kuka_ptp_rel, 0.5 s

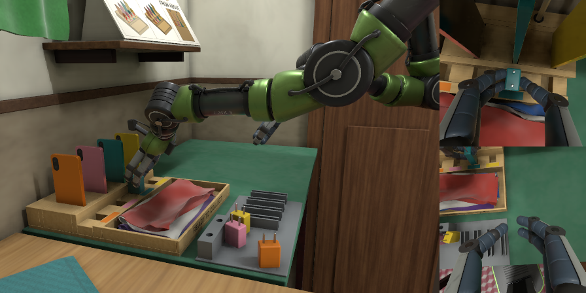R joints -13 -26 136 24 -65 104, 416 -139 157, 53 -14 -84, -26 -97 0, 14, tips 0 -16 145, 12 15 146, -12 15 147. L joints -21 34 51 42 -57 71, 720 -76 67, 52 -10 -85, -22 -97 -3, 19, tips 0 18 145, 12 -18 147, -12 -18 146. Torso joints 678. Base. Camera 467 710 350, 6 -97 -25, -100 -6 -1

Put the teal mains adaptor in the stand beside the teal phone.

R: GRIP(15.2)
L: PTP_REL {A1 0.00, A2 0.79, A3 -3.61, A4 1.32, A5 2.06, A6 -2.33}
L: GRIP(4.1)
L: SET_thumb({thumb_x 0.0, thumb_y 0.4, thumb_z 1.0})
